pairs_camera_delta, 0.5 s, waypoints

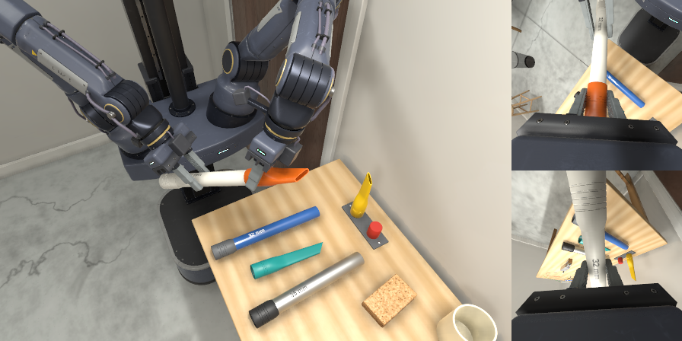R -123 20 759, 60 69 40, 40 -69 60, 31. L 4 14 665, -31 67 67, 51 -48 71, 35. Camera 815, -4 -62 -78

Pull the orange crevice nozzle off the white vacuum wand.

R: position x=-1 y=+0 z=+0 rotation rx=+0.0 ry=+0.1 rz=+0.0 grip=-31 | L: position x=+38 y=-2 z=-28 rotation rx=+0.0 ry=+0.2 rz=-0.1 grip=-35
